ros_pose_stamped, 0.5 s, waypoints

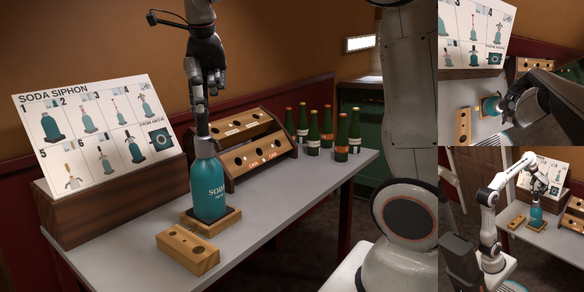R 583 -15 1097, -21 21 -95, 70 -65 -30, 27, tips 22 43 176, 34 89 178, 8 92 178, -14 61 80, -31 59 73. Base. Camera -41 544 1278, 67 -67 -32, -72 -69 -8
pose: {position: {x: 0.5833, y: -0.0155, z: 1.0972}, orientation: {x: -0.906, y: -0.396, z: 0.055, w: 0.140}}
gripper: {position: 0.0268}
thumb: {thumb_x: 0.0215, thumb_y: 0.0426, thumb_z: 0.1762}
index: {index_x: 0.0342, index_y: 0.0888, index_z: 0.1779}
middle: {middle_x: 0.0083, middle_y: 0.0925, middle_z: 0.1778}
ring: {ring_x: -0.0145, ring_y: 0.0609, ring_z: 0.0796}
little: {little_x: -0.0310, little_y: 0.0591, little_z: 0.0727}
base: {forward: 0.0000, left: 0.0000, turn_left: 0.000}

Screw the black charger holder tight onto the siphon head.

pose: {position: {x: 0.5805, y: -0.0154, z: 1.0972}, orientation: {x: -0.981, y: 0.118, z: -0.022, w: 0.156}}
gripper: {position: 0.0129}
thumb: {thumb_x: 0.0241, thumb_y: 0.0667, thumb_z: 0.1685}
index: {index_x: 0.0319, index_y: 0.0766, index_z: 0.1740}
middle: {middle_x: 0.0080, middle_y: 0.0797, middle_z: 0.1729}
ring: {ring_x: -0.0148, ring_y: 0.0614, ring_z: 0.0791}
little: {little_x: -0.0304, little_y: 0.0590, little_z: 0.0728}
base: {forward: -0.0001, left: 0.0000, turn_left: 0.000}
